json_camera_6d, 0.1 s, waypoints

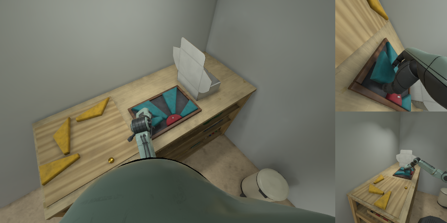R -109 69 897, 36 36 86, -48 -72 50, 39, tips 20 16 149, 19 95 150, 8 54 76, -13 52 68. Base. Camera 857, 0 -58 -82
{"arm": {"position": [-0.109, 0.069, 0.897], "rotation": [-0.799, 0.596, 0.084, -0.482, -0.716, 0.505], "gripper": 0.039, "thumb": [0.020, 0.016, 0.149], "index": [0.019, 0.095, 0.150], "middle": [0.008, 0.054, 0.076], "ring": [-0.013, 0.052, 0.068]}, "base": [0.000, 0.000, 0.000]}

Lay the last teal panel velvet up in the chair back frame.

{"arm": {"position": [-0.089, 0.080, 0.899], "rotation": [-0.848, 0.508, 0.154, -0.358, -0.761, 0.541], "gripper": 0.024, "thumb": [0.021, 0.030, 0.148], "index": [0.021, 0.082, 0.149], "middle": [0.008, 0.054, 0.076], "ring": [-0.013, 0.052, 0.068]}, "base": [0.001, 0.000, 0.000]}
